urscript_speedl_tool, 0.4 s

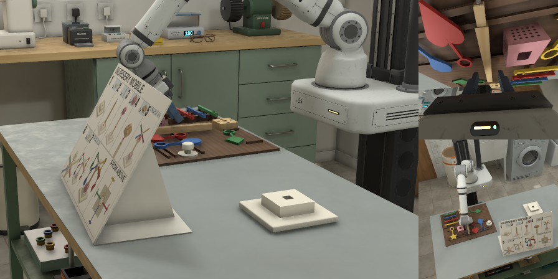R -91 474 1924, 54 82 20, -36 1 93, 44. Base. Camera 1338, 0 27 96, 100 -1 0

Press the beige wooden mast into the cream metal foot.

speedl(in_tool([0.008, 0.000, 0.084, -0.04, -0.01, 0.00]), a=5)
rq_move(154)
set_base([0.000, 0.000, 0.000])
